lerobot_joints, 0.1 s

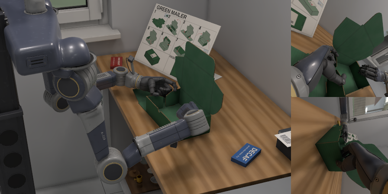R joints 38 22 -31 86 72 -81 -115, 526 -128 864, 62 32 -71, -22 95 23, 4, tips 15 40 122, 21 59 124, 4 60 125, -12 57 121, -28 58 110. L joints 19 10 -5 76 87 -62 -5, 531 97 878, 7 -99 -11, -100 -7 1, 47, tips 15 -2 115, 15 -84 116, 6 -44 74, -10 -40 66, -21 -39 60. Torso joints 565. Base. Camera -191 -1319 1769, 35 79 -50, 91 -41 0
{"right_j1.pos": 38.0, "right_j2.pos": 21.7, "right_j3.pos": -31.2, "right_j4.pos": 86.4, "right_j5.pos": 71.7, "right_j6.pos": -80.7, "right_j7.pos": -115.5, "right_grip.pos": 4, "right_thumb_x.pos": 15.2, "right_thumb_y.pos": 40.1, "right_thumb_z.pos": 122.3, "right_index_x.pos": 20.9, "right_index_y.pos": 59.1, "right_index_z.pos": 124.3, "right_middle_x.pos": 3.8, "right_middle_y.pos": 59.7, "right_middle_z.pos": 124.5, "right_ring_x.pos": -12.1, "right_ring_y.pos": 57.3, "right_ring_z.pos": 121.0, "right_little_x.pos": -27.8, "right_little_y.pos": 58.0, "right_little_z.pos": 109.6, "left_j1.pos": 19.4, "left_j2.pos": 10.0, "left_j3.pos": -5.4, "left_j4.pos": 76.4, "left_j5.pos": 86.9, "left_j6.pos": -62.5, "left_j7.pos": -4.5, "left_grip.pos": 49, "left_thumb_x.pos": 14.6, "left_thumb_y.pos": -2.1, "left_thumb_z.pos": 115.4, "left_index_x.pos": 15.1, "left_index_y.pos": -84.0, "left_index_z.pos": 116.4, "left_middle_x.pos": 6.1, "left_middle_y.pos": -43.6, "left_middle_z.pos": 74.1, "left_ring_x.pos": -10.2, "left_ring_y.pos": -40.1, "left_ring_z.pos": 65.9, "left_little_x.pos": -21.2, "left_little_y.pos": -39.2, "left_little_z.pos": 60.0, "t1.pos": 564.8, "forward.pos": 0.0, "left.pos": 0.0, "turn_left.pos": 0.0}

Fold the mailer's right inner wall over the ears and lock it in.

{"right_j1.pos": 37.7, "right_j2.pos": 21.0, "right_j3.pos": -31.2, "right_j4.pos": 83.8, "right_j5.pos": 71.7, "right_j6.pos": -79.5, "right_j7.pos": -118.1, "right_grip.pos": 0, "right_thumb_x.pos": 17.0, "right_thumb_y.pos": 53.6, "right_thumb_z.pos": 116.8, "right_index_x.pos": 20.3, "right_index_y.pos": 50.7, "right_index_z.pos": 121.3, "right_middle_x.pos": 4.7, "right_middle_y.pos": 54.7, "right_middle_z.pos": 122.6, "right_ring_x.pos": -12.1, "right_ring_y.pos": 55.4, "right_ring_z.pos": 120.0, "right_little_x.pos": -27.8, "right_little_y.pos": 58.7, "right_little_z.pos": 109.6, "left_j1.pos": 19.2, "left_j2.pos": 9.9, "left_j3.pos": -5.4, "left_j4.pos": 74.8, "left_j5.pos": 87.5, "left_j6.pos": -62.4, "left_j7.pos": -6.1, "left_grip.pos": 52, "left_thumb_x.pos": 7.7, "left_thumb_y.pos": 0.9, "left_thumb_z.pos": 114.4, "left_index_x.pos": 12.0, "left_index_y.pos": -85.2, "left_index_z.pos": 117.0, "left_middle_x.pos": 6.1, "left_middle_y.pos": -43.5, "left_middle_z.pos": 74.1, "left_ring_x.pos": -10.2, "left_ring_y.pos": -40.2, "left_ring_z.pos": 65.8, "left_little_x.pos": -20.9, "left_little_y.pos": -39.2, "left_little_z.pos": 59.9, "t1.pos": 564.0, "forward.pos": 0.0, "left.pos": -0.1, "turn_left.pos": 0.0}
